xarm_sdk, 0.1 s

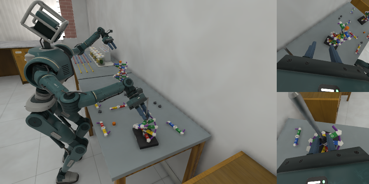R 603 -464 937, 45 -56 -70, -78 -62 0, 24. L 479 413 1132, 55 -46 -70, -64 -77 0, 44. Base. Camera 412 -1098 1429, 19 87 -46, 98 -20 4
right.set_servo_cartesian([603.0, -463.6, 936.7, 179.7, -46.0, -51.1])
right.set_gripper_position(185)
left.set_servo_cartesian([479.1, 412.6, 1131.6, 179.9, -45.9, -39.7])
left.set_gripper_position(343)
base.move(0.0, 0.0, 0.0)

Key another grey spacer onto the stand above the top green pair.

right.set_servo_cartesian([602.9, -463.6, 935.7, 179.8, -46.0, -51.1])
right.set_gripper_position(339)
left.set_servo_cartesian([479.3, 412.5, 1131.5, 179.9, -45.8, -39.7])
base.move(0.1, -0.1, 0.0)
